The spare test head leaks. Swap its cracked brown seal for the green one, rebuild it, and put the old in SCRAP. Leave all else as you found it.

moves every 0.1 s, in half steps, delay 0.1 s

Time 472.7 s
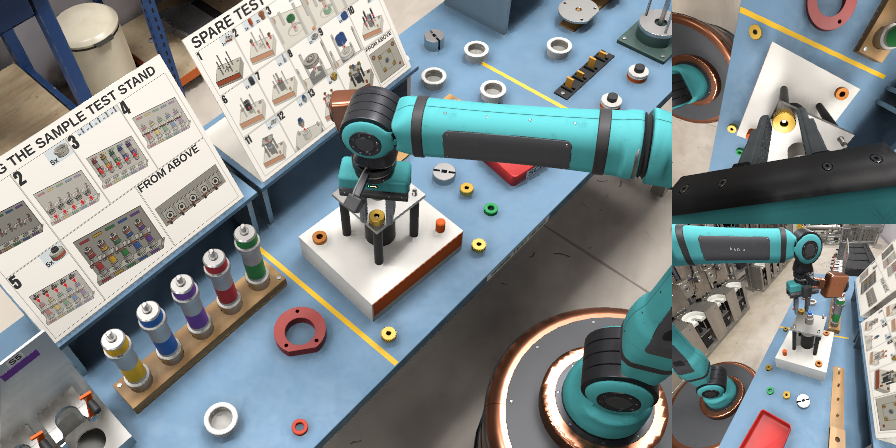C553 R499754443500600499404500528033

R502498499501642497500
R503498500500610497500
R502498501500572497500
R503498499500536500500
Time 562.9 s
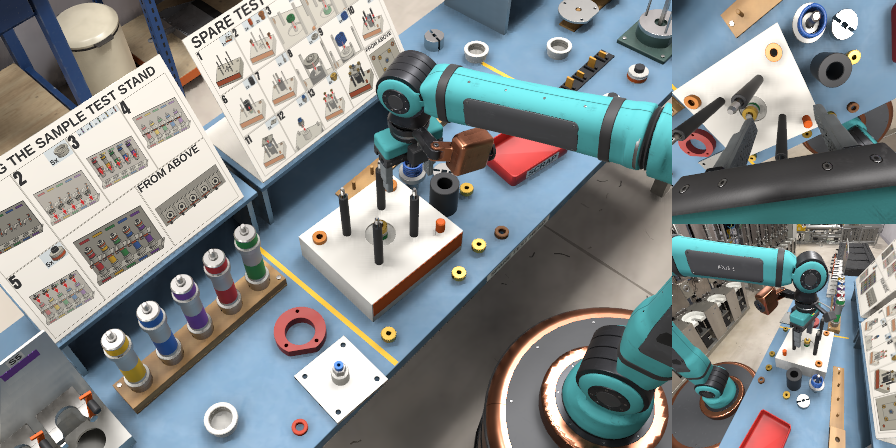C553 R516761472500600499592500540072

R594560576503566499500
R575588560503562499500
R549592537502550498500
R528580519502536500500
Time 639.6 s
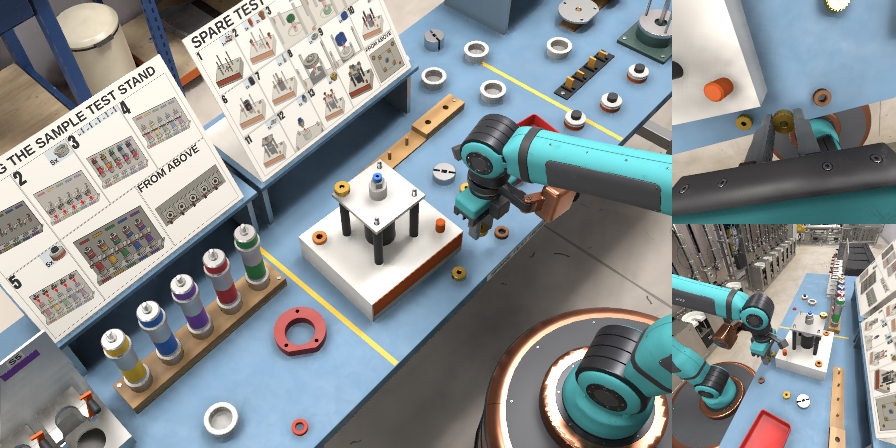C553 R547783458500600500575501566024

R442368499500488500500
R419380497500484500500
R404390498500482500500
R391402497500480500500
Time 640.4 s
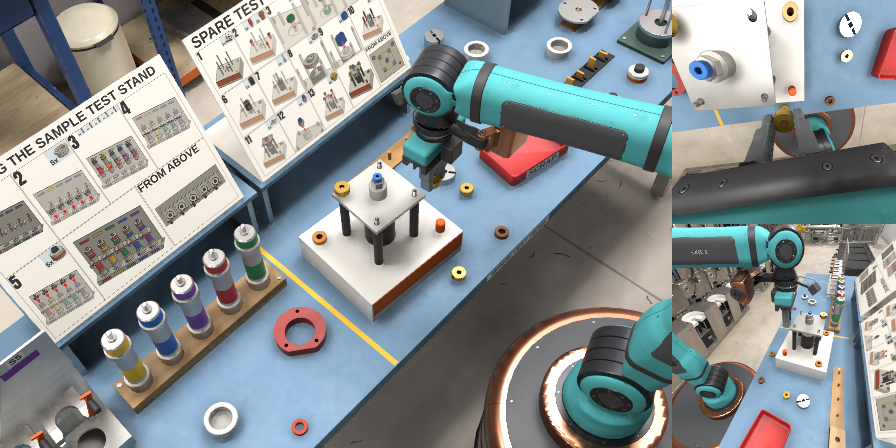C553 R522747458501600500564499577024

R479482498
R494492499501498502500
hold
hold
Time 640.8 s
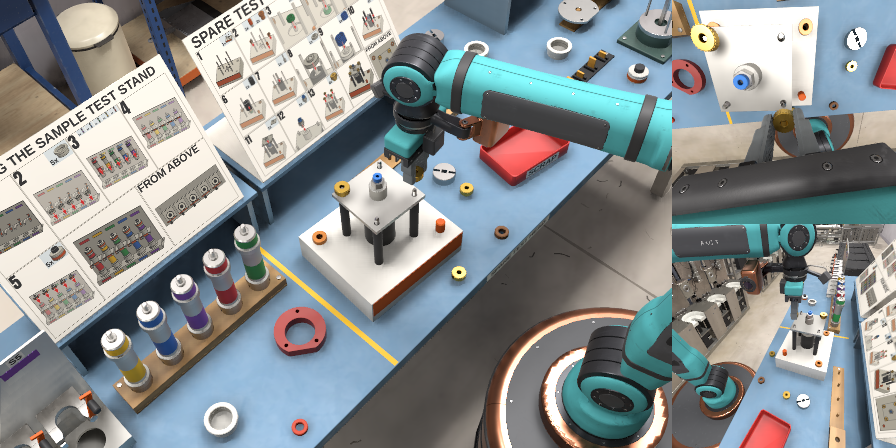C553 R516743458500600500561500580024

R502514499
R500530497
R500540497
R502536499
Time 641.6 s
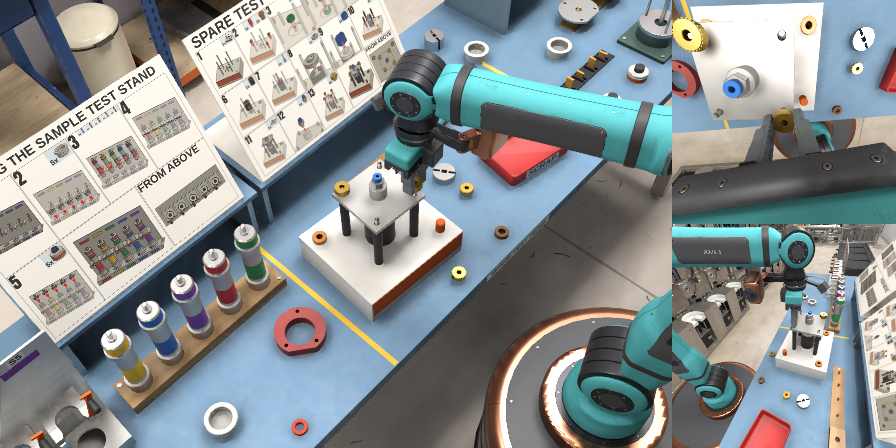C553 R516750457500600500560500580024

hold
R502504499
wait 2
R502492499
R503478498
R503462498
R503446498
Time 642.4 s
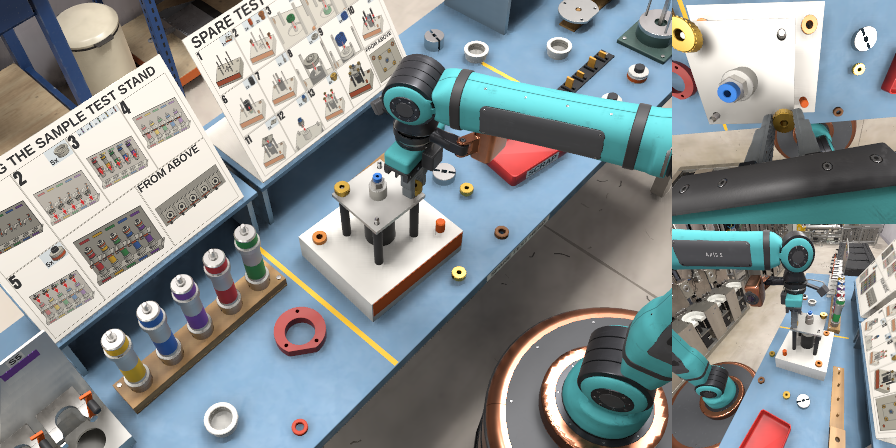C553 R516752458500600500560500580024

R503434498
R503438498
R500472500
hold
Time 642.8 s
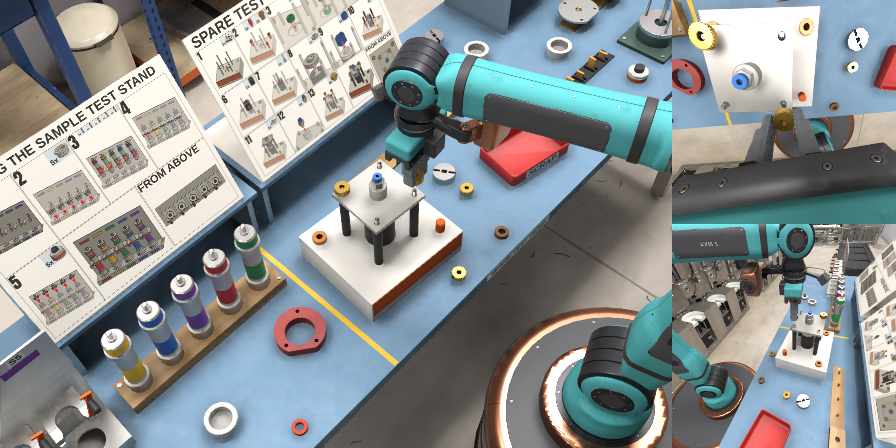C553 R516744457500600500560500580024

hold
hold
R502512499
R502526499
R502532499
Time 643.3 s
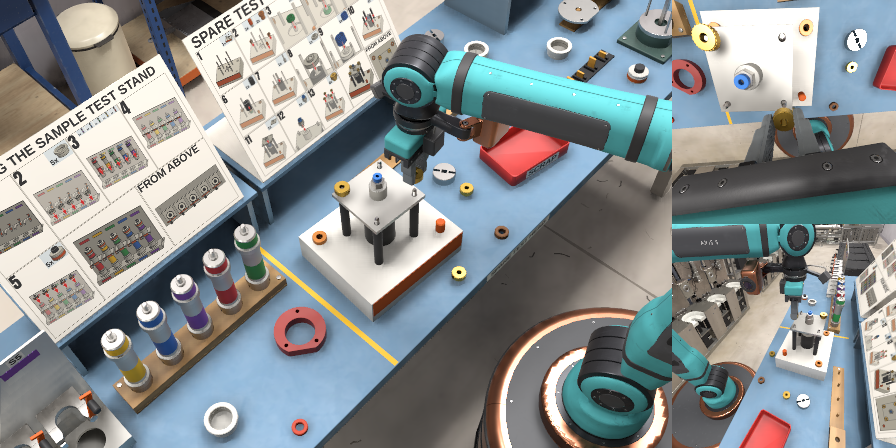C553 R516743457500600500560500580024

R502530499
R502524499
R502520499
R502518499
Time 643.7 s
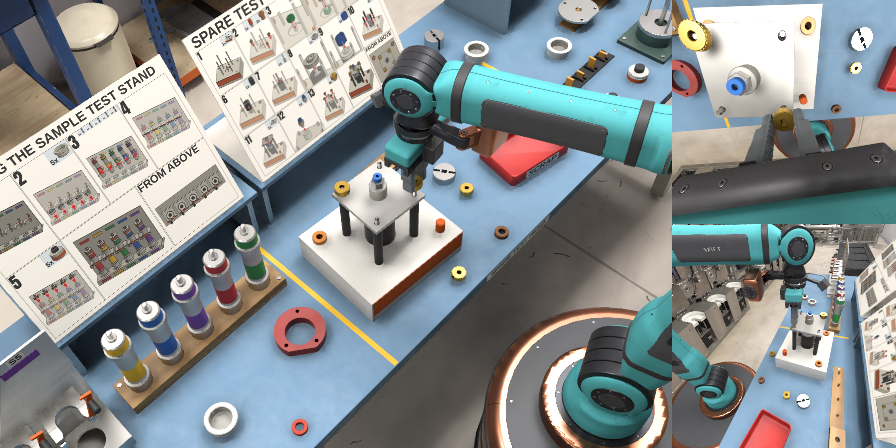C553 R516749457500600500560500580024

R502516499
hold
R502504499
hold
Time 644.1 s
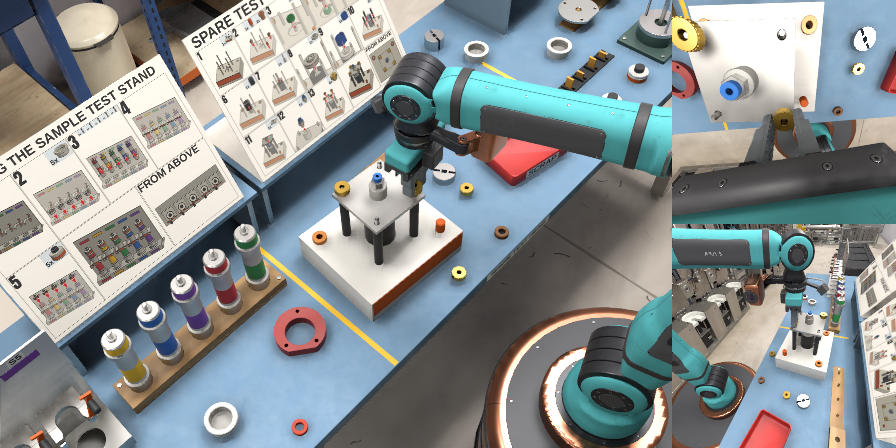C553 R516752458500600500560500580024

hold
R502500499500546500500
R502500499500592500500
R502500499500630500500
R501500498499644502500
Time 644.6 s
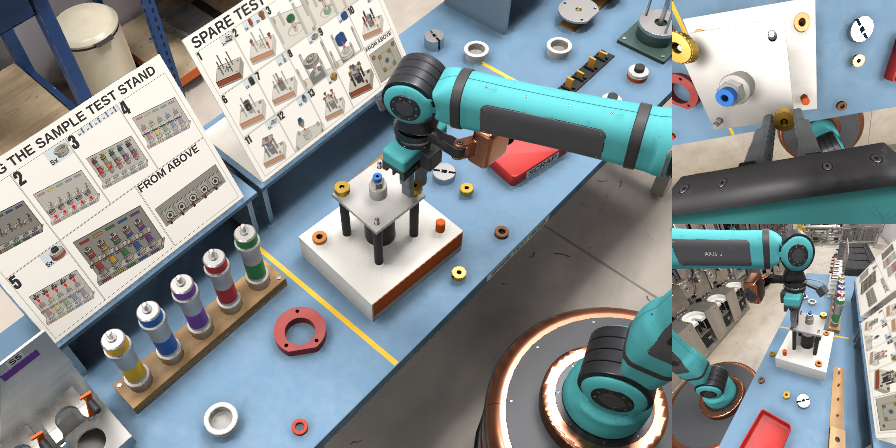C553 R516752458500600500574500567024

R501500498499648502500
R501500498499650502500
R502500498500650500500
R502500498500650500500
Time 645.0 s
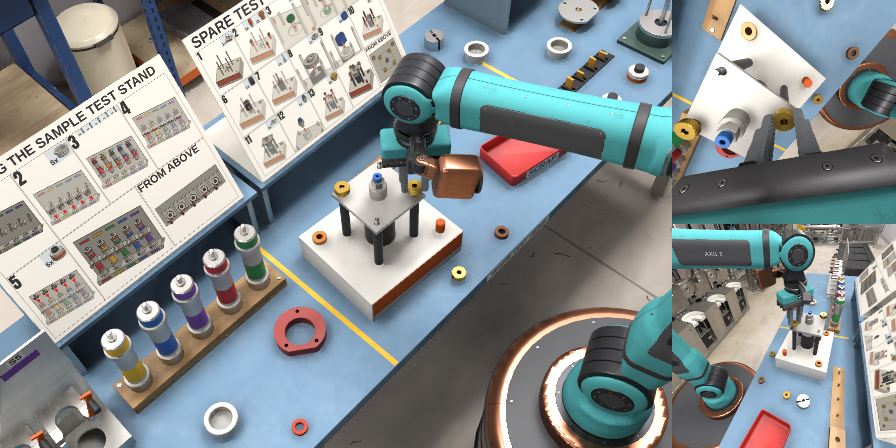C553 R516752458500600500600500492024

R501500497501648502500
R501500497499648503500
R500500497499648501500
R501500498499650502500
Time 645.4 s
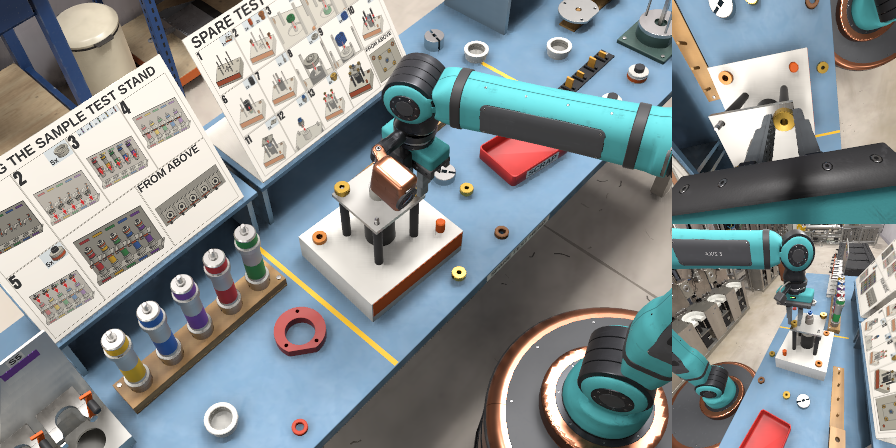C553 R516752458500600500561500421024

R501500498500650500500
R500500498500650500500
R500500498500650500500
R500500498500650502500
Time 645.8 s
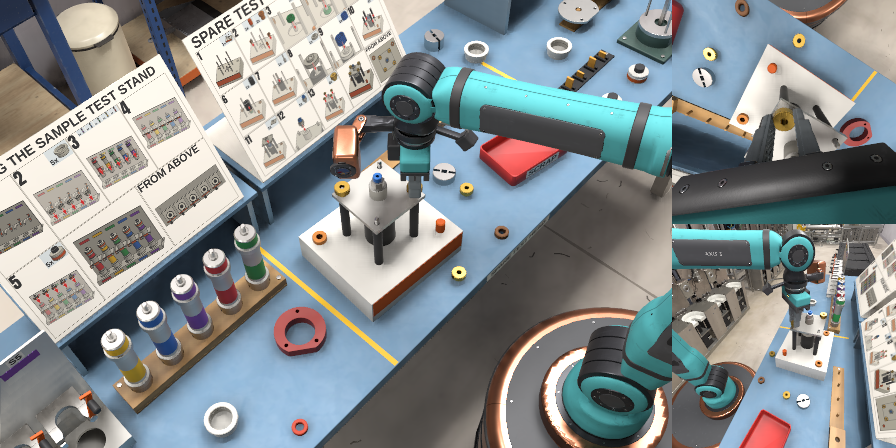C553 R516752457500600500482500402024

R500500500501648502500
R500500500500648500500
R500500500500648500500
R500500500500650500500
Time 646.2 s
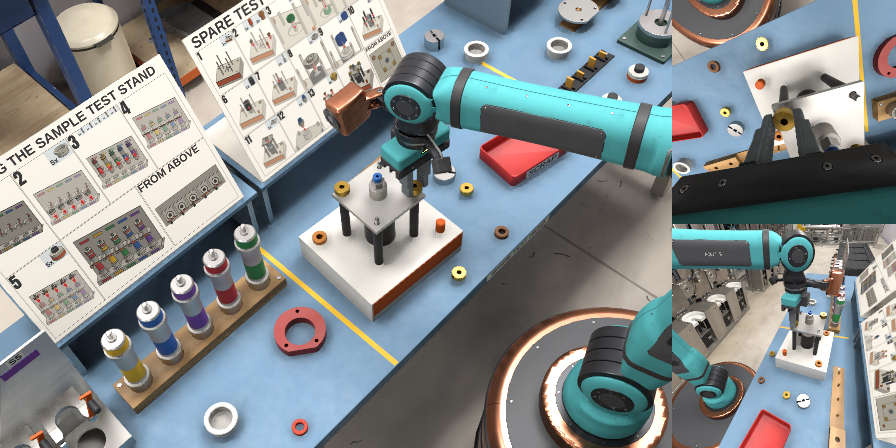C553 R516752457500600499415500447024

R500500500503650499500
R502500500502650498500
R502500500500650500500
R502500499500648500500
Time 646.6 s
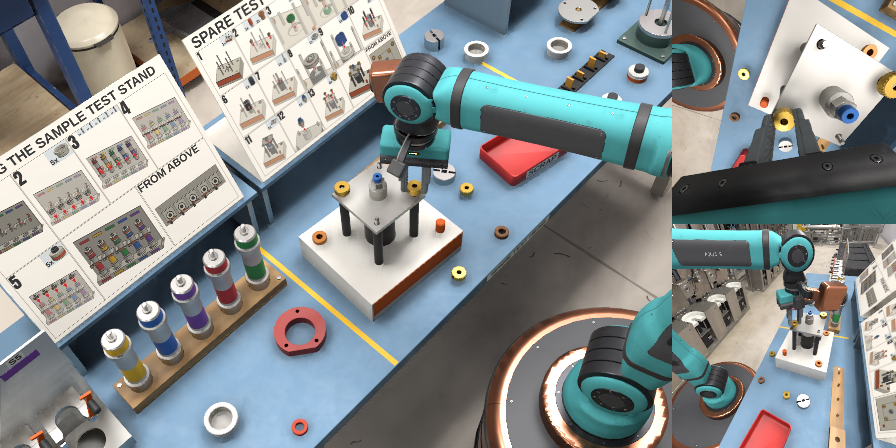C553 R516752457500600500404500527024

R502500499499648498500
R503500500499644499500
R503500500500618497500
R503500499501584498500
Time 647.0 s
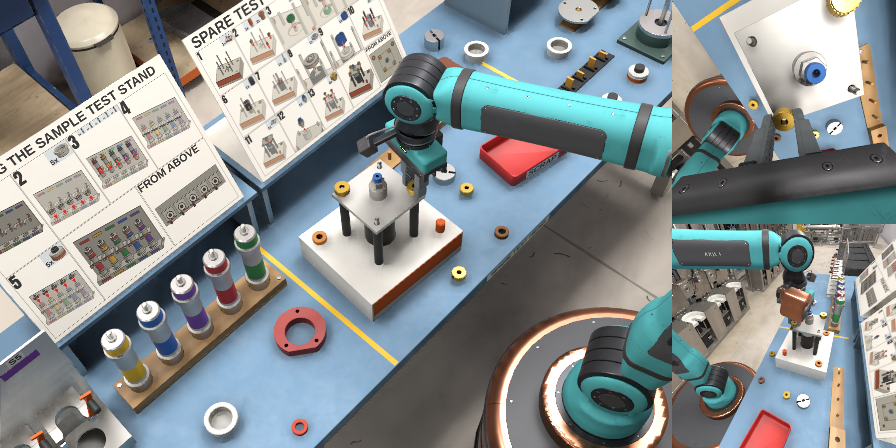C553 R516752457499600500455500589024

R502500499501546498500
R502500498500522500500
hold
hold
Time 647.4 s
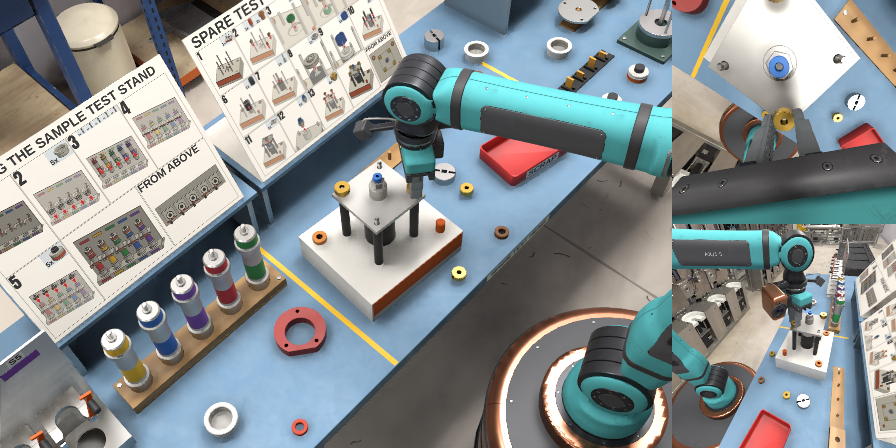C553 R516752457499600500490500600024

hold
R502500500500500500514
R502500500500500500509
hold
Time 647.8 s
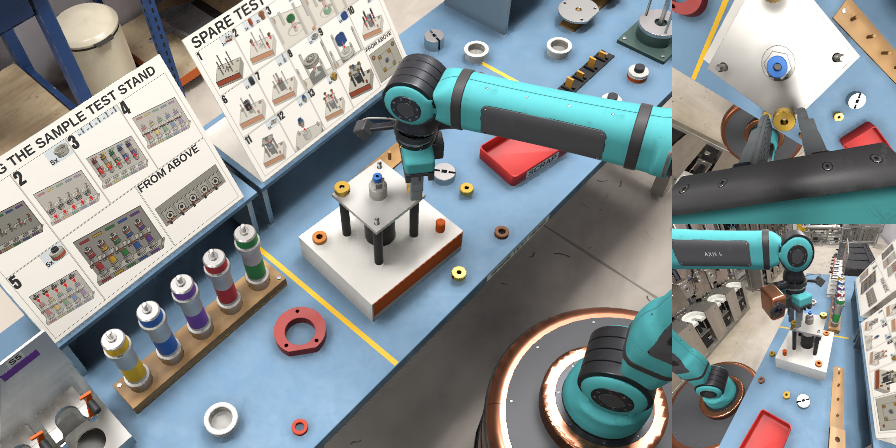C553 R516752457499600500492500600037

R502498498
R502498498500492500500
R502498498500452500500
R502498498500408500500
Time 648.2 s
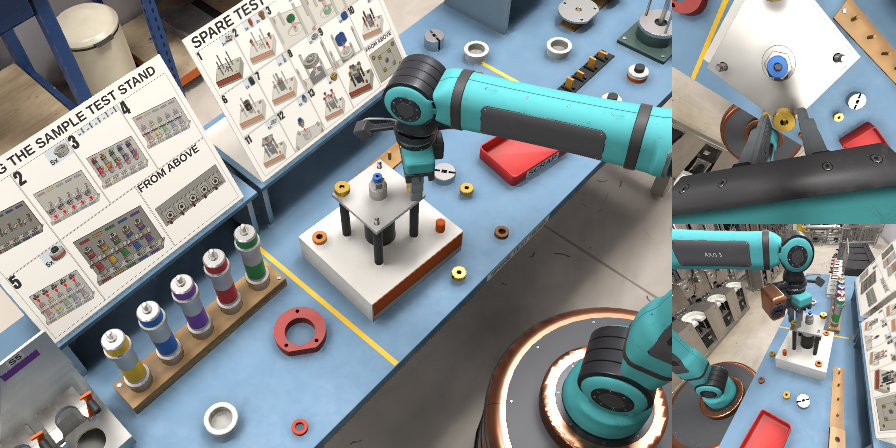C553 R516752457500600500489500599033

R502498500500372500500
R502498499500358500500
R503498499500354500500
R501498498500352500500
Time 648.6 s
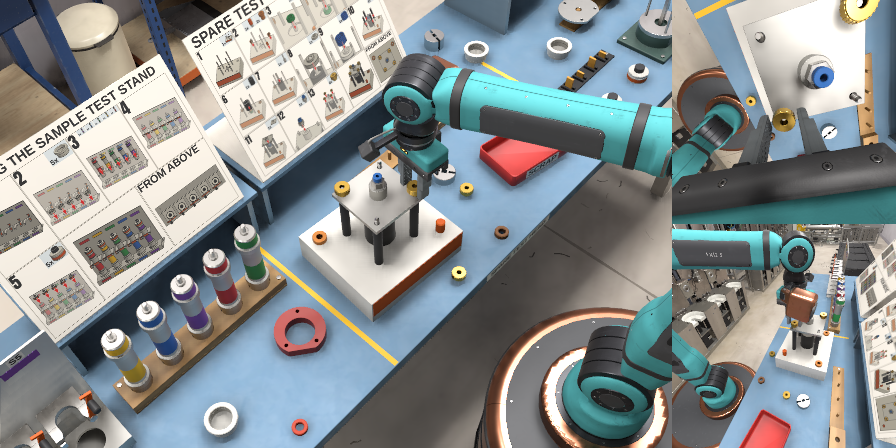C553 R516752457500600500430500571033

R502498499501352502500
R502498499501350502500
R502498499501350502500
R502498500500352502500
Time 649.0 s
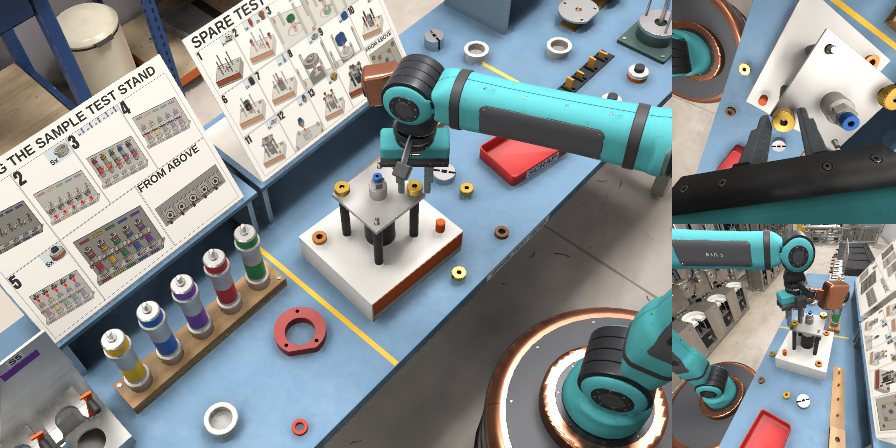C553 R516752457500600500400500495033

R502498500500352502500
R503498499499352502500
R503498499500352500500
R501498499500352500500
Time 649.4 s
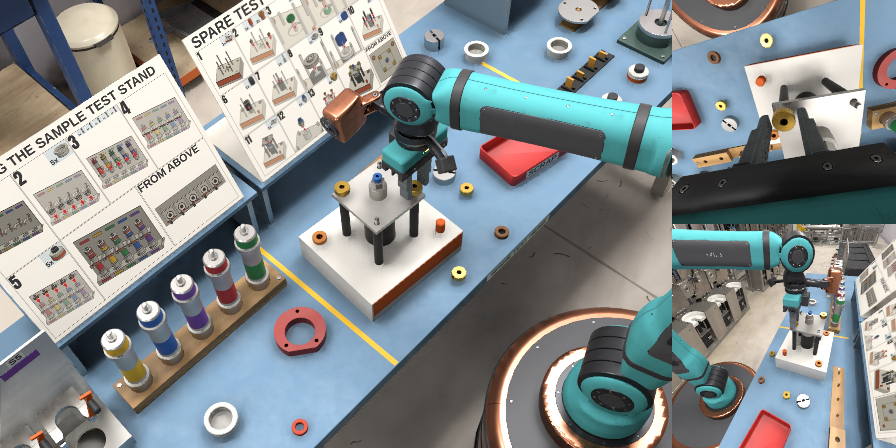C553 R516752457500600500436500423033

R502498499500352500500
R502498499498352501500
R502498500498350500500
R502498500498350500500
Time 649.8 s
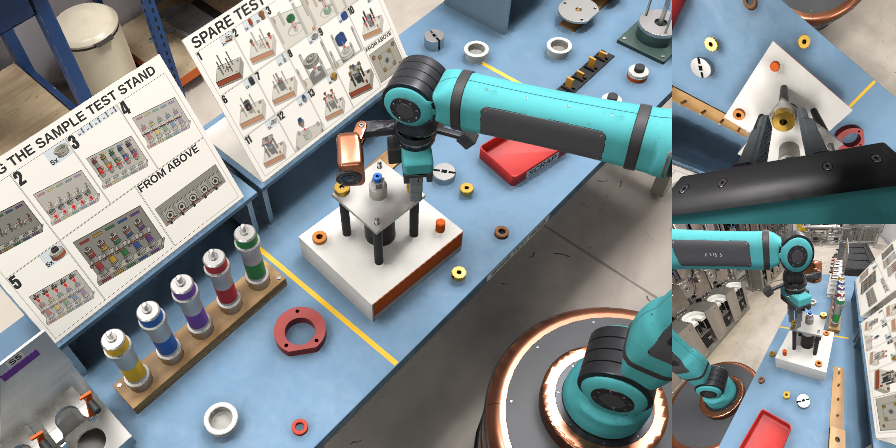C553 R516752457500600500514501401033

R502498501500352500500
R501498498500352500500
R501498498500352500500
R502498499499352498500
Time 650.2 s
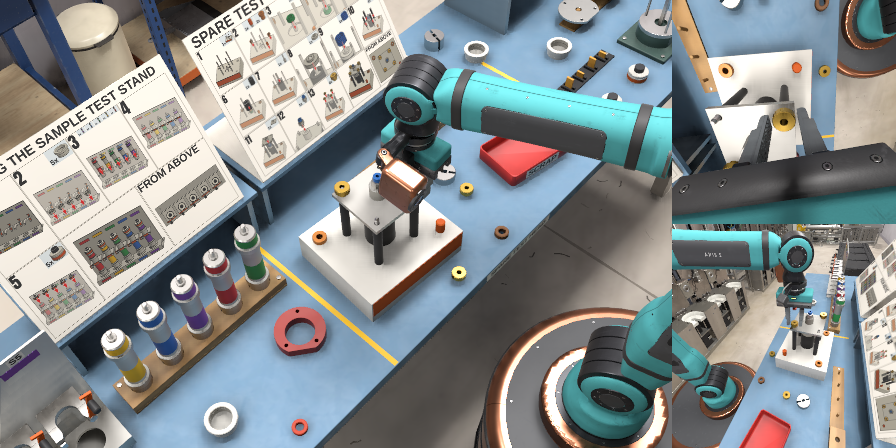C553 R516752457499600500583501444033

R502498499499352498500
R502498499501352498500
R502498500502350500500
R502498500502358500500
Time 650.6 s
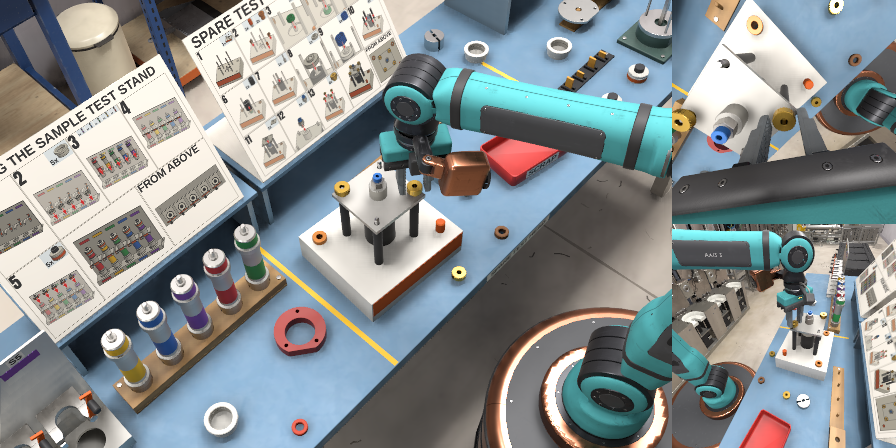C553 R516752457500600500597500524033

R503498499500390500500
R501498498501428498500
R501498498501464498500
hold
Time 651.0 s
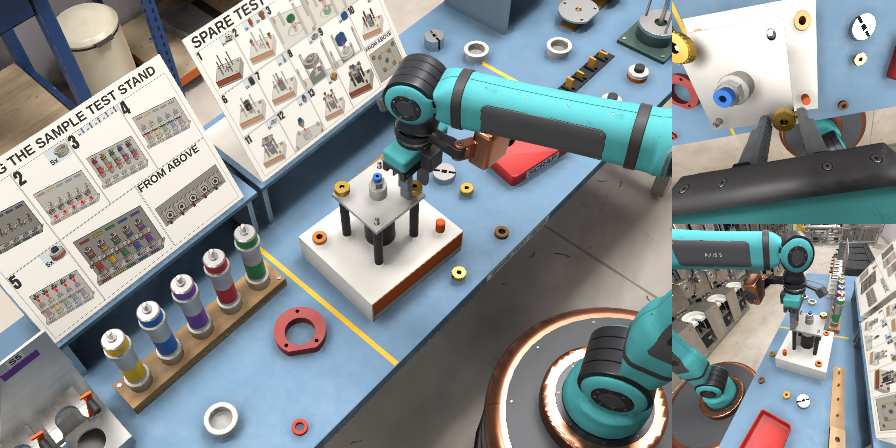C553 R516752457500600500567500574033

hold
R502498499500500500467
hold
hold
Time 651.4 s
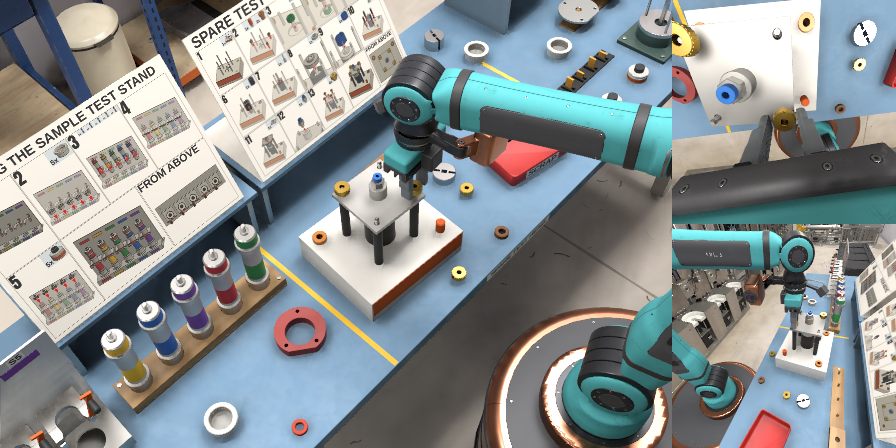C553 R516752457500600500564500577024

hold
R502498499500508500500
R502498499500546500500
R502498499500590500500
R501498499500626500500
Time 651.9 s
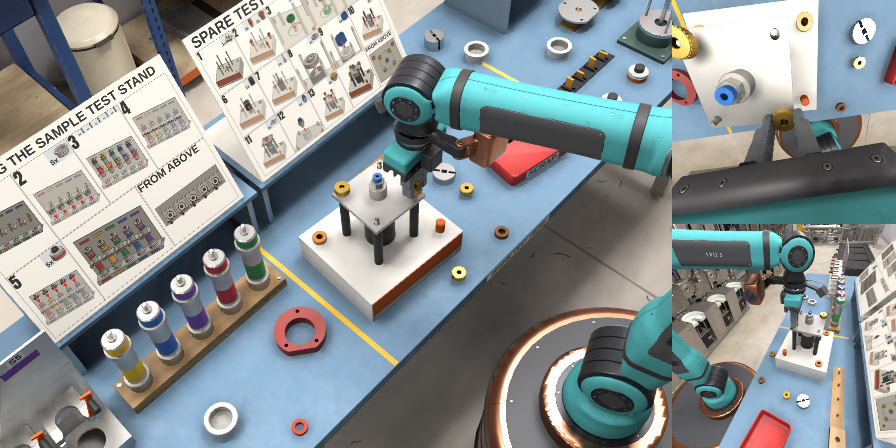C553 R516752457500600500569500572024

R501498498500642500500
R501498498500646500500
R502498499500648500500
R502498498500648500500
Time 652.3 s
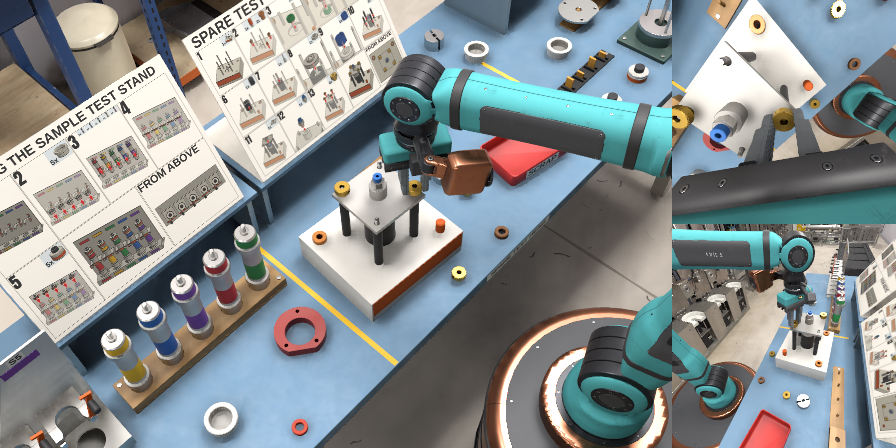C553 R516752457500600500600500507024

R502498500500648500500
R502498499500648500500
R502498499500650500500
R501498499500650500500
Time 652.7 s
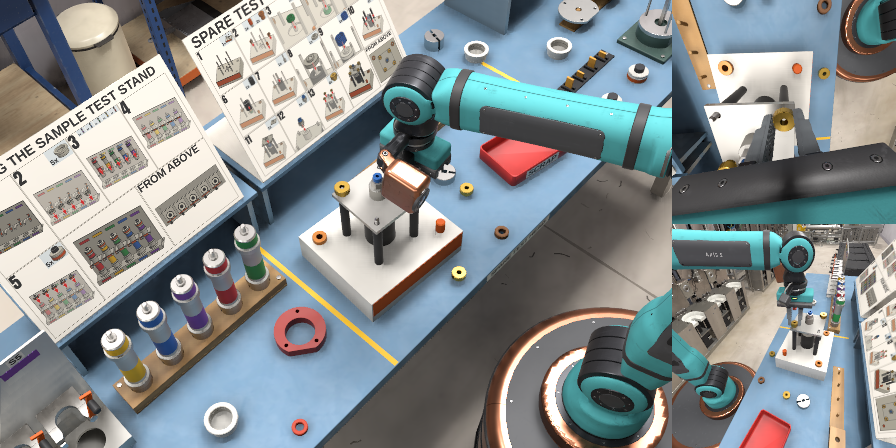C553 R516752457500600500573500431024

R501498498500650500500
R501498498500648500500
R502498498500648500500
R502498498500648500500
